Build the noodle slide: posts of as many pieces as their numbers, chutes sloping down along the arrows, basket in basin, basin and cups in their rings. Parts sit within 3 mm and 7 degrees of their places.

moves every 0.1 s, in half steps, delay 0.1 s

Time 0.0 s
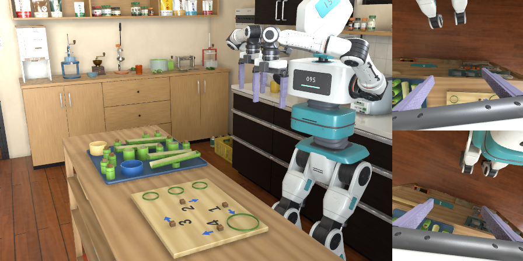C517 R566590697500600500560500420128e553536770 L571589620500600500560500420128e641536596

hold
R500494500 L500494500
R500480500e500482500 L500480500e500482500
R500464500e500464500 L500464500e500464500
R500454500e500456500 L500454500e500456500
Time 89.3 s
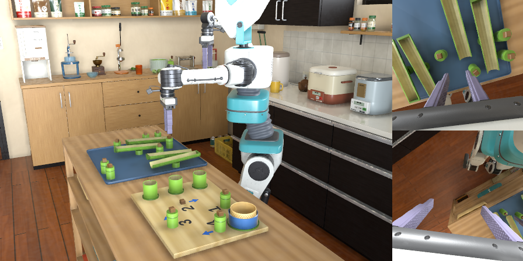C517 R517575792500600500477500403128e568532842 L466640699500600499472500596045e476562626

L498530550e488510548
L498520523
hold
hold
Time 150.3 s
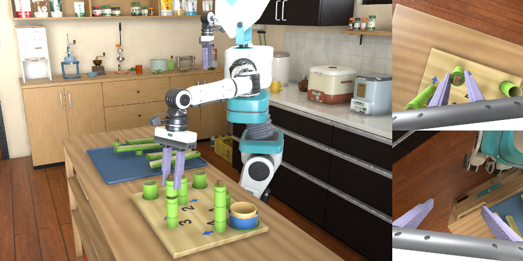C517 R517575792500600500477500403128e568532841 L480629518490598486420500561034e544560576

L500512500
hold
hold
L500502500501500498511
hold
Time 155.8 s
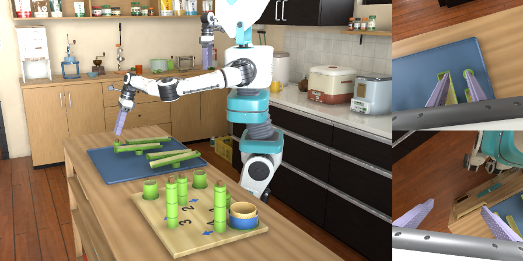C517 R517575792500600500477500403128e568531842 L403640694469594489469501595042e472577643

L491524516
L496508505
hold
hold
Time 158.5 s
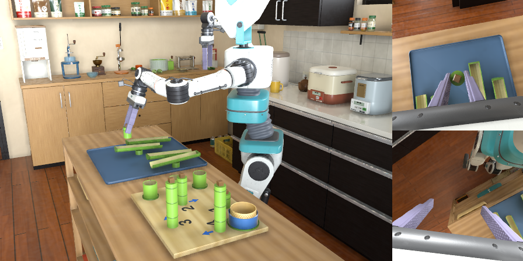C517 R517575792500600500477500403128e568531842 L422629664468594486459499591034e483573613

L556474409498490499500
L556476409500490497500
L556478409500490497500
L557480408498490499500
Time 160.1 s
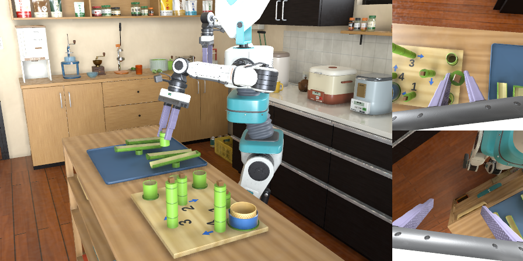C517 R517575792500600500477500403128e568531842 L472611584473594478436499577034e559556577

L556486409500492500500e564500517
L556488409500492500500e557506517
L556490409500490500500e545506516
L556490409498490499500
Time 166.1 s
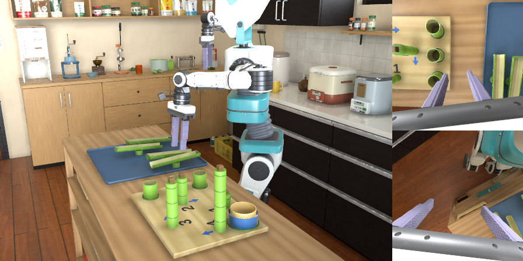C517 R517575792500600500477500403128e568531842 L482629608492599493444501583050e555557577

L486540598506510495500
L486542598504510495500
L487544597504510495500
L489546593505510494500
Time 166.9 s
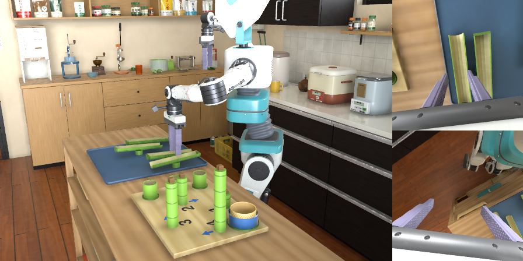C517 R517575792500600500477500403128e568531842 L477649647500600499455501589050e516568583

hold
hold
hold
hold
hold
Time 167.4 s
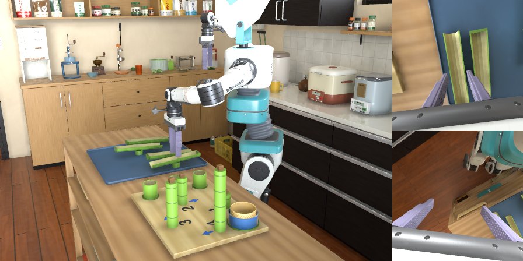C517 R517575792500600500477500403128e568531842 L477650649500600500456500590050e514570584

L500522500
L500542500
L500540500
L500526500500500500484
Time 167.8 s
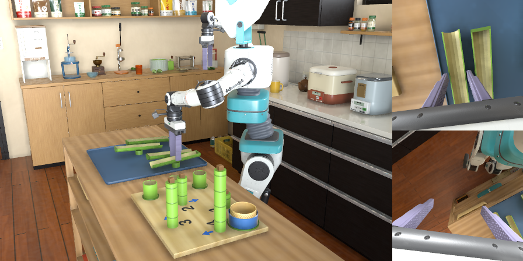C517 R517575792500600500477500403128e568531842 L477656649500600500456500590050e513571585

L500514500e494494501
Le497494500
hold
hold
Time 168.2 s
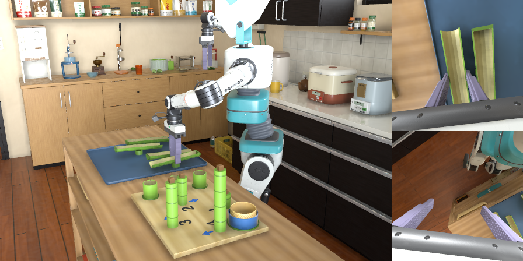C517 R517575792500600500477500403128e568531842 L477659649500600500456500590043e512571585

L500500500
hold
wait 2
L500470500
L501440496500498500500
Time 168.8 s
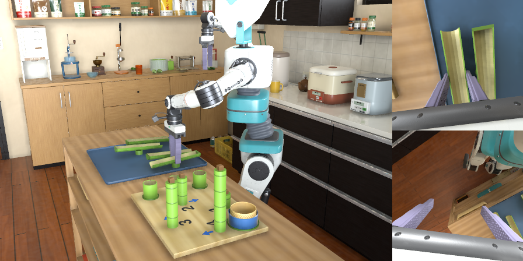C517 R517575792500600500477500403128e568531842 L477658649500600500456500590043e512571585

L502426477500488500500
L504428454500476500500
L506440430500468500500
L509454415500466500500
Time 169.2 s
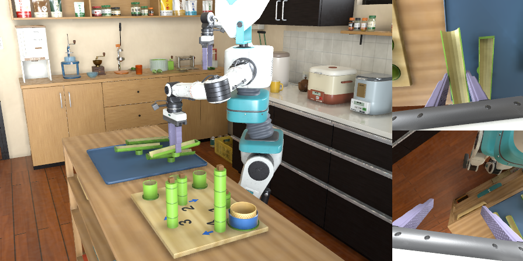C517 R517575792500600500477500403128e568531842 L477642641499600500445499584043e519566582

L514464409500464497500
L518468407498464499500e586480483
L522470408500464500500e585486492
L524472409500464500500
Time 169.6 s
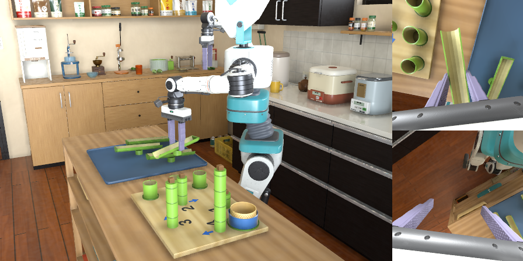C517 R517575792500600500477500403128e568531842 L481634619500600501422499563043e544559576

L527474408498464499500
L531476409498464499500
L536478410498464499500
L538480409498464499500e569494510
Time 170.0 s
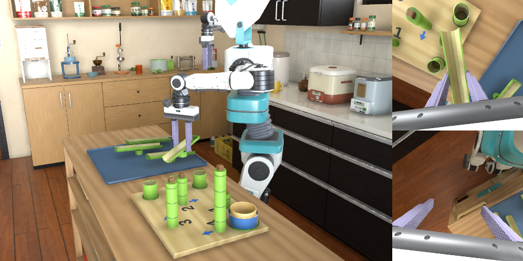C517 R517575792500600500477500403128e568531842 L488628598500600501408500539043e560556577

L542482412500464500500e559498513
L545484414500464500500e555494515
L551488416498464499500e554492517
L554492418498466499500e549494518
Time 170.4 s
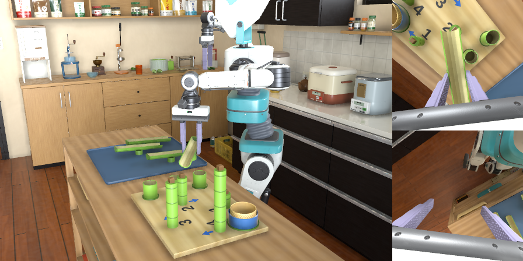C517 R517575792500600500477500403128e568531842 L497625581500600501401500515043e571555580

L556496419498466499500e546494518
L560498420498464499500e543496519
L562504421498464499500e539498518
L563514427498464499500e533500516
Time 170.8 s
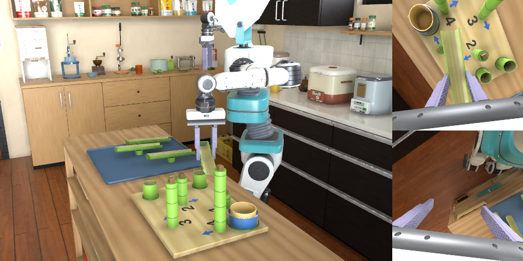C517 R517575792500600500477500403128e568531842 L510624563500600501401500488043e581554584

L560528434498464499500e525502513
L557542442498466499500e523508512
L540550462499474502500
L518548481499482502500
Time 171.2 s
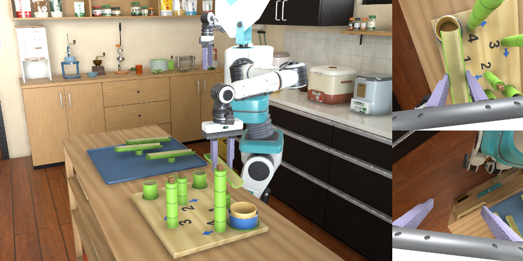C517 R517575792500600500477500403128e568531842 L523632550500600501407500462043e587555587

L507528493
hold
hold
hold
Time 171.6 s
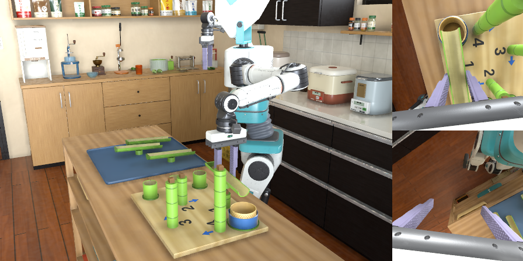C517 R517575792500600500477500403128e568531842 L524637548500600500410500457043e588557587

hold
L500508500
L500516500
L498520499
L500520500
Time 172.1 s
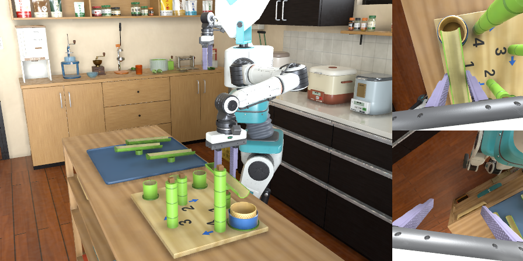C517 R517575792500600500477500403128e568531842 L524639548500600500409500457043e588557587

L500520500
L500520500
L500512500
hold
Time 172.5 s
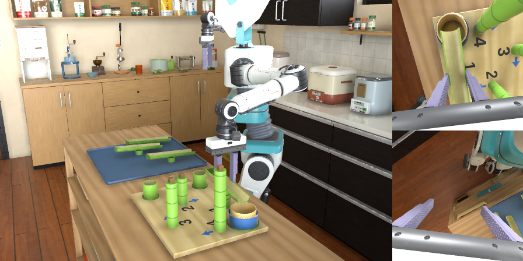C517 R517575792500600500477500403128e568531842 L524643548500600500409500458043e587558587

L500502500
hold
L500502500501500498510
hold
L500500500
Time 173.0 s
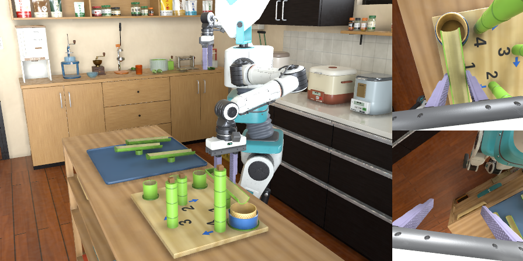C517 R517575792500600500477500403128e568531842 L524643548500600500409500457043e587558586

hold
hold
hold
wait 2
L500470500e505496504
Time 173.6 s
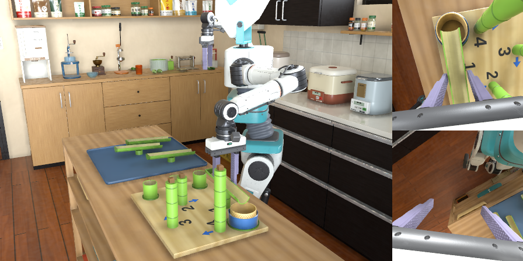C517 R517575792500600500477500403128e568531842 L524643548500600500409500457053e586558586

L495442506500502500500e506490505
L475444534500514500500e505488504
L456462562500528500500
L444478578500534500500
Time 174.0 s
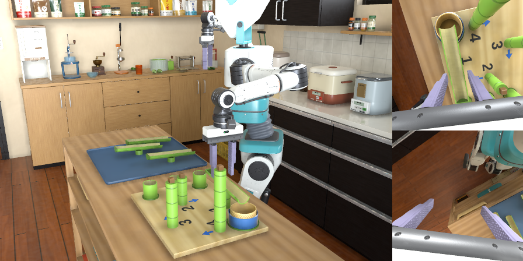C517 R517575792500600500477500403128e568531842 L519632555500600500405500468053e587555587

L441492585500536500500
L442500587500536500500e467502484
L444502588502534501500e466510483
L446504589503534500500
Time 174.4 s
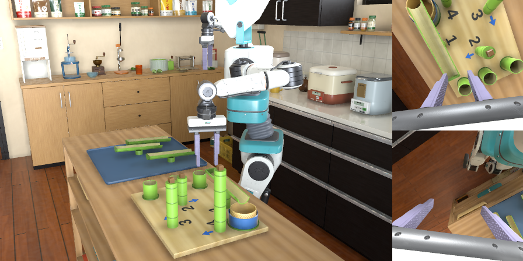C517 R517575792500600500477500403128e568531842 L508631572500600499400500491053e582555584

L447506590501536498500
L449510591502536501500
L450510593502534501500e438514480
L455510593502534501500
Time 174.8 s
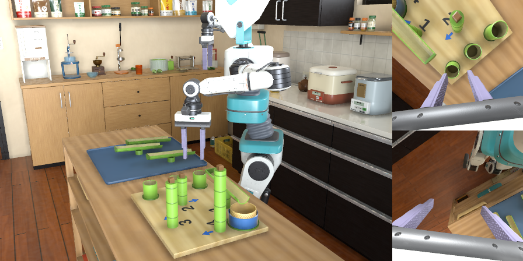C517 R517575792500600500477500403128e568531842 L496633592500600500402500518053e571555580

L455512593502534501500
L457514594500534500500
L458514596500534500500
L463516596502534501500
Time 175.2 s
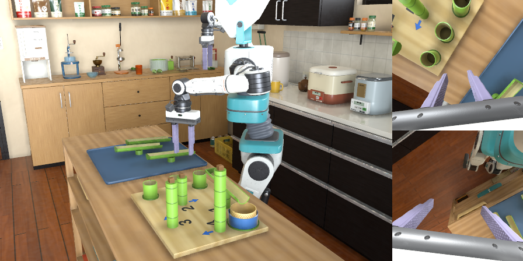C517 R517575792500600500477500403128e568531842 L486636613500600499410501544053e553558576

L464516597502536501500
L466518599502536501500
L467520597502534501500
L470520597500534500500
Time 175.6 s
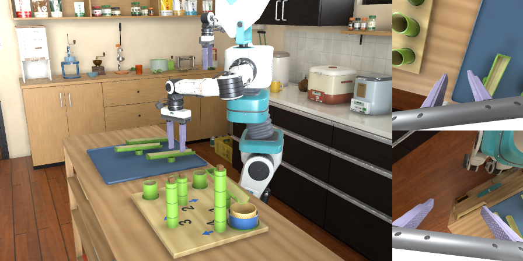C517 R517575792500600500477500403128e568531842 L478640635500600500425500566053e530562578

L471522598500534500500
L475528596502534501500e407524551
L478530588502532501500e418518552
L484530570502524501500e438516544
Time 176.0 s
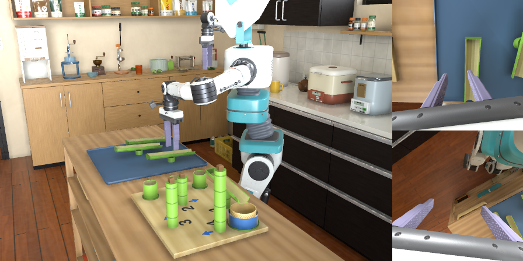C517 R517575792500600500477500403128e568531842 L473645656500600499445501583053e507569588

L490528547502516501500e462516532
L495518524502508501500e483510517
Le496504505
hold
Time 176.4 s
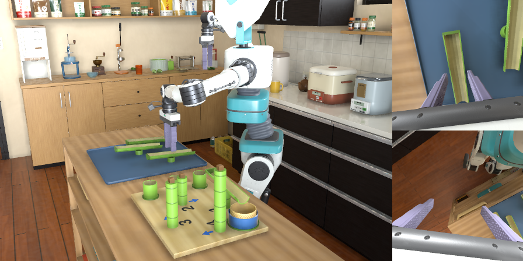C517 R517575792500600500477500403128e568531842 L471650665500600500454500589053e497572596

hold
L500522500
L500542500
L500538500
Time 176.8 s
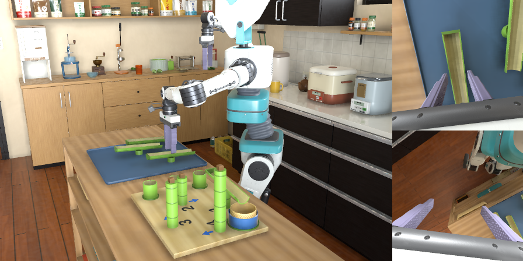C517 R517575792500600500477500403128e568531842 L471654665500600500454500589053e497573596

L500526500500500500482
L500514500
L501506498
hold
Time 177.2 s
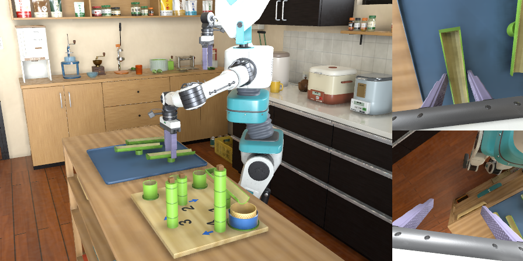C517 R517575792500600500477500403128e568531842 L470659665500600500454500589053e497575596

L500500500
hold
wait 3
L500472500
L501442496
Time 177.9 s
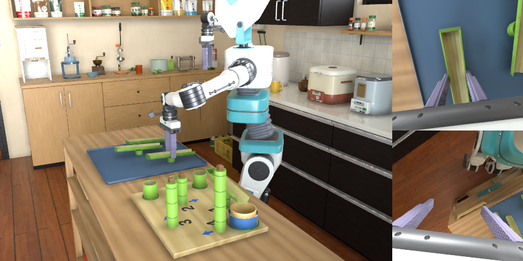C517 R517575792500600500477500403128e568531842 L471659665500600500454500589043e497575596

L503428475
L507428453
L512440429
L514456412498502499500
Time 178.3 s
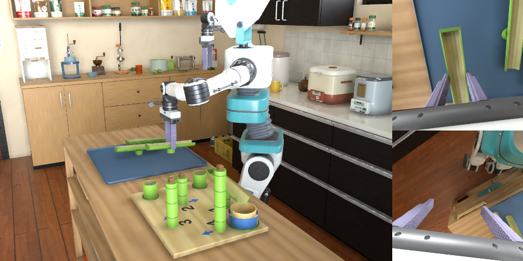C517 R517575792500600500477500403128e568531842 L471644660499600500454499589043e502569591

L515466405
L513468403
L514472402
L514474402
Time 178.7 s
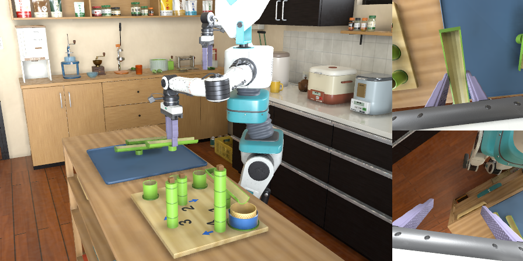C517 R517575792500600500477500403128e568531842 L475635636500600500455500589043e527563579

L514476402500502500500
L514476402e578494487
L515478400
L515480400
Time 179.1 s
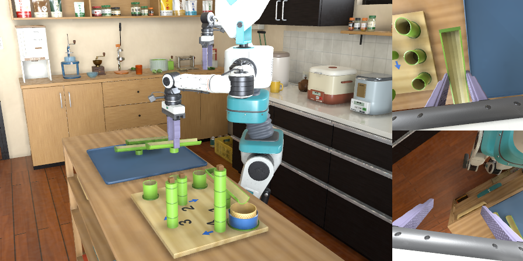C517 R517575792500600500477500403128e568531842 L478629614500600501455499589043e545561576

L515480400498502499500
L515482400
L514484399e538500503
L514484399e528504503
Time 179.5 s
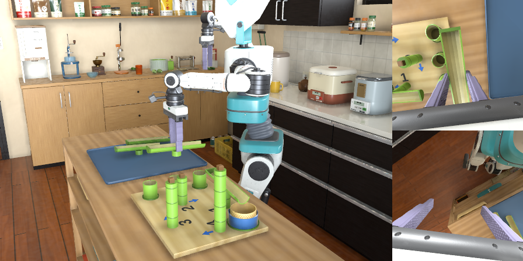C517 R517575792500600500477500403128e568531842 L481626595500600501456499590043e554559576

L515486400e525498503
L515488400e516500502
L514492402497502500500
L512498408
